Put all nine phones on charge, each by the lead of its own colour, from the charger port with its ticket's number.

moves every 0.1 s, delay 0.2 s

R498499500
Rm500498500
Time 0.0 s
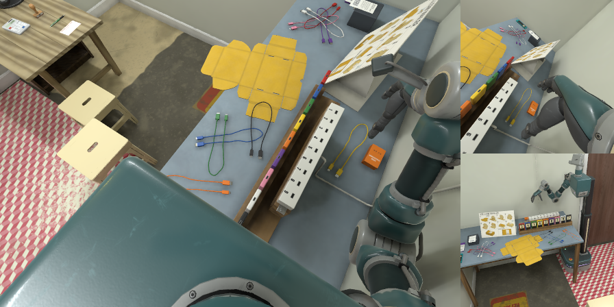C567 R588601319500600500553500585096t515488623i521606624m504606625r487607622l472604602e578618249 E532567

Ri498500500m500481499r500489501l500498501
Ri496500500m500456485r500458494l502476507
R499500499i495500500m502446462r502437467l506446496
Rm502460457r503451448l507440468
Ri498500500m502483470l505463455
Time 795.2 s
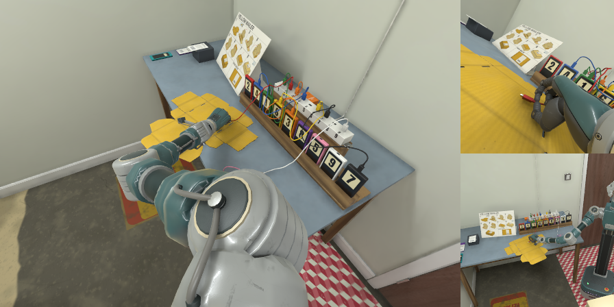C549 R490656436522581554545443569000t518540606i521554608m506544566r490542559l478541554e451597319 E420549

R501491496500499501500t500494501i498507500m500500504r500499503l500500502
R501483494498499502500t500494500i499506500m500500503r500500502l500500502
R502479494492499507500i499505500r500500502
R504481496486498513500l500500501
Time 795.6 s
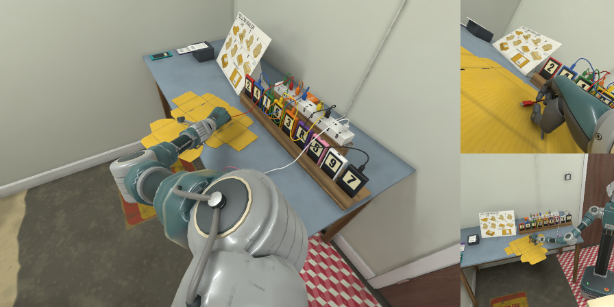C549 R490654435521581554544442569000t517537606i519558608m506544573r490539564l478540557e450596318 E420549

R507486498483497517500r500501501l501500501
R508490498483496517500r500501501l501499501
R507493498485497515500
R505494498487497512500
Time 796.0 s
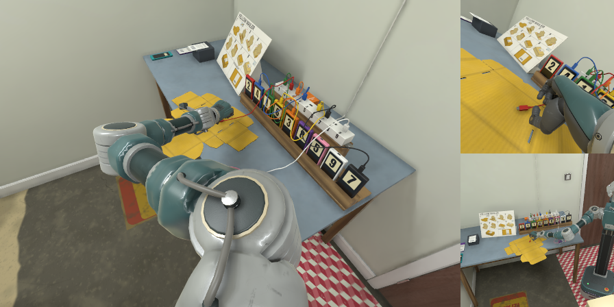C549 R491647433503593537550466580007t518531606i518563608m506544574r490540566l479540559e449569331 E420549

R502496498492498508500
hold
hold
hold
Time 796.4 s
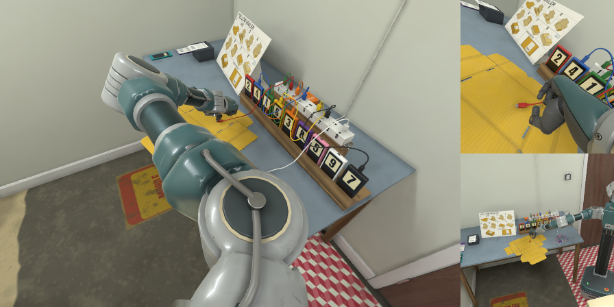C549 R491645432488597522551487585007t518531606i518563608m506544575r490540566l479539559e457552340 E420549

R502486499499500500500
R502472499
R502460499498500500500
R501456499497500500500
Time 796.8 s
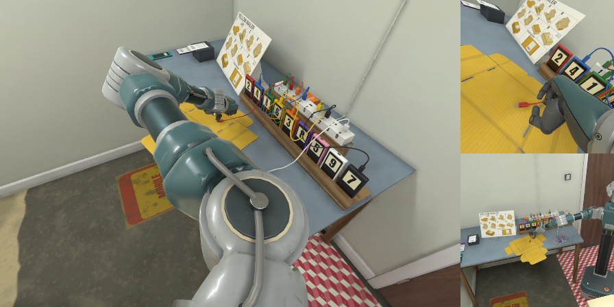C549 R492642432488597522551487585007t518531606i518563608m506544575r490540566l479539559e459546341 E420549

R501455499497500500500
R502458499497500500500
R502460499497500500500e556451503
R501458499496501500500e557458500
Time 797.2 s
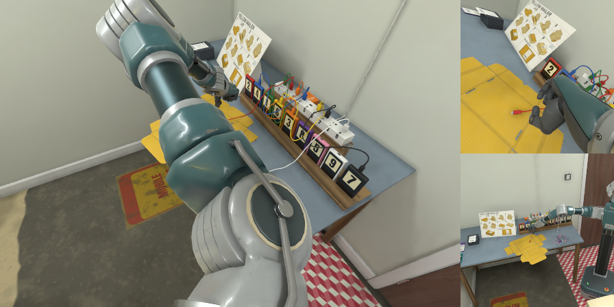C549 R492624433488598518551490586007t518531606i518563608m506544575r490540566l479539559e472522342 E420549

R501450498495501500500e556462495
R500447498495500501500e551468492
R501451498496500501500e537477491
R500458499496500500500e521486492
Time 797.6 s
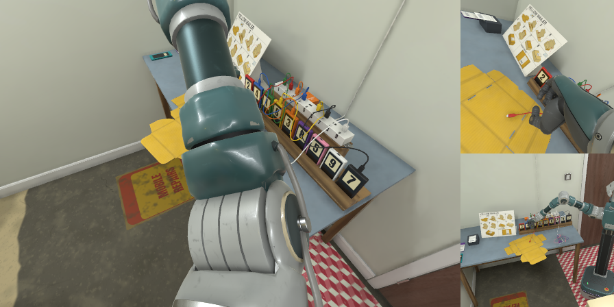C549 R492606432489599512551495586007t518531606i518563608m506544575r490540566l479539559e493504340 E420549

R500466499497500500500e511491494
R499476499498500500500e506495497
R500488499e503500500
Re502503503
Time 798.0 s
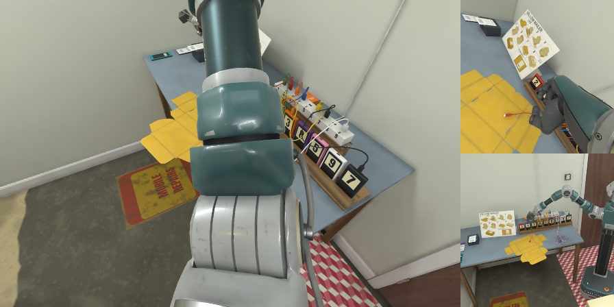C549 R492590432488599507551500586007t518531606i518563608m506544575r490540566l479539559e499498336 E420549

hold
hold
hold
R501500498
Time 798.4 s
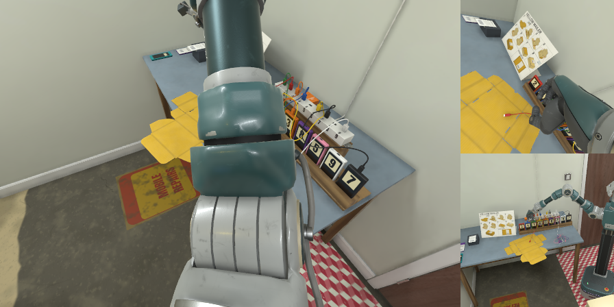C549 R492588433489599507551500586007t518531606i518563608m506544575r490540566l479539559e499498336 E420549

R502501499501501500500
R503502500501502500500
R504503501502502500500
R506503502503503500500e489507504
R507504502504504500500
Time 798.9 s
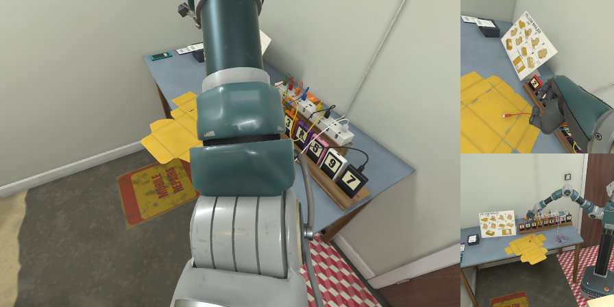C549 R492589433489599508553499585007t518531606i518563608m506544575r490540566l479539559e498499336 E420549

R508505503505505500500
R509506503505506500500
R511505504506506500500
R513504505507506500500e478514505
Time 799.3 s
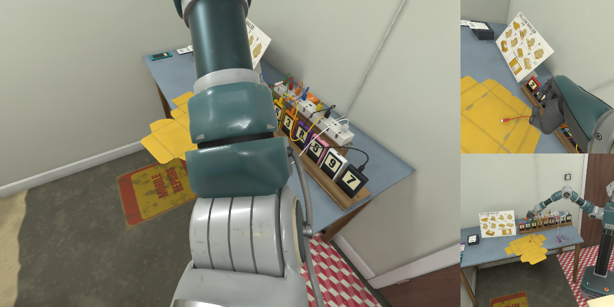C549 R495591435489598514558494581007t518531606i518563608m506544575r490540566l479539559e491501336 E420549

R514504506508506500500e476516505
R514503506510507500500
R516502507511507501500
R517500507511506500500
